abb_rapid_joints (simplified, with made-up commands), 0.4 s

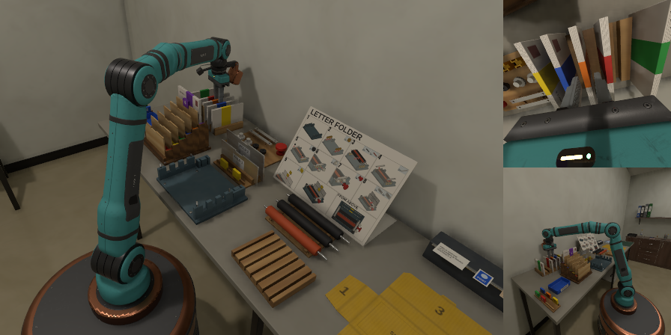R joints -24 15 85 0 80 33, 743 305 128, 0 0 -100, 16 99 0, 27. Camera -162 -809 802, 58 56 -59, 72 -69 6
MoveAbsJ [-24.1,14.8,84.9,-0.1,80.1,33.2], v10, fine, tool0;
g_MoveTo 26.9;

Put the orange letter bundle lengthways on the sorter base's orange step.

MoveAbsJ [-24.1,14.8,85.1,-0.1,79.9,33.2], v10, fine, tool0;
g_MoveTo 0.0;
